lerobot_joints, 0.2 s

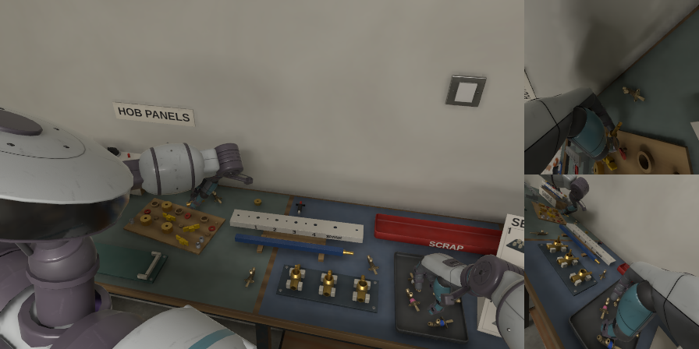R joints 110 66 -118 99 113 -26 -30, 689 -323 98, 3 12 -99, 70 70 11, 28, tips 21 24 153, 22 91 155, 9 54 93. L joints 73 45 -68 83 31 -112 68, 698 448 46, -51 29 -81, -61 -79 9, 2, tips 21 -41 152, 24 -73 154, 9 -54 80. Torso joints 526. Base. Camera -62 -386 954, 66 47 -59, 56 -83 -3
{"right_j1.pos": 110.2, "right_j2.pos": 66.2, "right_j3.pos": -117.9, "right_j4.pos": 99.3, "right_j5.pos": 113.5, "right_j6.pos": -26.1, "right_j7.pos": -30.1, "right_grip.pos": 24, "right_thumb_x.pos": 21.1, "right_thumb_y.pos": 24.5, "right_thumb_z.pos": 153.4, "right_index_x.pos": 21.7, "right_index_y.pos": 91.5, "right_index_z.pos": 154.6, "right_middle_x.pos": 8.8, "right_middle_y.pos": 54.4, "right_middle_z.pos": 92.7, "left_j1.pos": 73.2, "left_j2.pos": 45.0, "left_j3.pos": -68.1, "left_j4.pos": 83.3, "left_j5.pos": 30.7, "left_j6.pos": -112.1, "left_j7.pos": 67.6, "left_grip.pos": 2, "left_thumb_x.pos": 20.6, "left_thumb_y.pos": -41.2, "left_thumb_z.pos": 152.3, "left_index_x.pos": 24.0, "left_index_y.pos": -73.3, "left_index_z.pos": 154.3, "left_middle_x.pos": 8.9, "left_middle_y.pos": -54.1, "left_middle_z.pos": 79.9, "t1.pos": 525.5, "forward.pos": 0.0, "left.pos": 0.0, "turn_left.pos": 0.0}

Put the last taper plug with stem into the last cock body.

{"right_j1.pos": 110.3, "right_j2.pos": 66.2, "right_j3.pos": -117.9, "right_j4.pos": 99.4, "right_j5.pos": 113.4, "right_j6.pos": -26.2, "right_j7.pos": -30.0, "right_grip.pos": 23, "right_thumb_x.pos": 21.2, "right_thumb_y.pos": 25.3, "right_thumb_z.pos": 153.0, "right_index_x.pos": 21.6, "right_index_y.pos": 90.8, "right_index_z.pos": 154.6, "right_middle_x.pos": 8.8, "right_middle_y.pos": 54.6, "right_middle_z.pos": 92.8, "left_j1.pos": 74.3, "left_j2.pos": 45.3, "left_j3.pos": -67.9, "left_j4.pos": 84.1, "left_j5.pos": 31.2, "left_j6.pos": -113.4, "left_j7.pos": 67.1, "left_grip.pos": 0, "left_thumb_x.pos": 24.1, "left_thumb_y.pos": -57.7, "left_thumb_z.pos": 147.8, "left_index_x.pos": 26.3, "left_index_y.pos": -57.6, "left_index_z.pos": 148.5, "left_middle_x.pos": 8.9, "left_middle_y.pos": -55.2, "left_middle_z.pos": 78.5, "t1.pos": 525.1, "forward.pos": 0.0, "left.pos": 0.0, "turn_left.pos": 0.0}
